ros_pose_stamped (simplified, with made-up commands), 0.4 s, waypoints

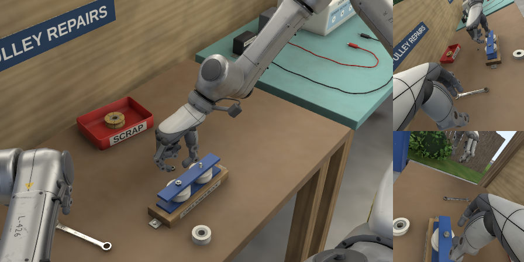R 573 10 105, -8 11 -99, 46 88 6, 12, tips 16 31 122, 18 71 124, 7 47 80, -11 43 71. L 594 318 179, 0 0 -100, -57 82 0, 43, tips 14 -21 134, 26 -80 135, 7 -81 135, -11 -43 71. Base. Camera 12 628 861, 50 -61 -61, -77 -64 1
right_pose: {position: {x: 0.5734, y: 0.0098, z: 0.1050}, orientation: {x: -0.237, y: -0.969, z: -0.042, w: 0.054}}
right_gripper: {position: 0.0124}
right_thumb: {thumb_x: 0.0164, thumb_y: 0.0306, thumb_z: 0.1218}
right_index: {index_x: 0.0176, index_y: 0.0714, index_z: 0.1238}
right_middle: {middle_x: 0.0066, middle_y: 0.0468, middle_z: 0.0801}
right_ring: {ring_x: -0.0110, ring_y: 0.0432, ring_z: 0.0711}
left_pose: {position: {x: 0.5942, y: 0.3182, z: 0.1788}, orientation: {x: 0.300, y: -0.954, z: -0.001, w: 0.001}}
left_gripper: {position: 0.0432}
left_thumb: {thumb_x: 0.0137, thumb_y: -0.0209, thumb_z: 0.1340}
left_index: {index_x: 0.0260, index_y: -0.0801, index_z: 0.1348}
left_middle: {middle_x: 0.0068, middle_y: -0.0805, middle_z: 0.1347}
left_ring: {ring_x: -0.0107, ring_y: -0.0433, ring_z: 0.0713}
base: {forward: 0.0000, left: 0.0000, turn_left: 0.000}

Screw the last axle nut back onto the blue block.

right_pose: {position: {x: 0.5884, y: -0.0031, z: 0.1046}, orientation: {x: 0.218, y: -0.973, z: -0.011, w: 0.071}}
right_gripper: {position: 0.0126}
right_thumb: {thumb_x: 0.0165, thumb_y: 0.0312, thumb_z: 0.1218}
right_index: {index_x: 0.0171, index_y: 0.0714, index_z: 0.1238}
right_middle: {middle_x: 0.0062, middle_y: 0.0470, middle_z: 0.0794}
right_ring: {ring_x: -0.0110, ring_y: 0.0434, ring_z: 0.0707}
left_pose: {position: {x: 0.5943, y: 0.3188, z: 0.1784}, orientation: {x: 0.299, y: -0.954, z: -0.001, w: 0.001}}
left_gripper: {position: 0.0433}
left_middle: {middle_x: 0.0067, middle_y: -0.0806, middle_z: 0.1347}
left_ring: {ring_x: -0.0107, ring_y: -0.0432, ring_z: 0.0715}
base: {forward: -0.0001, left: 0.0000, turn_left: 0.000}
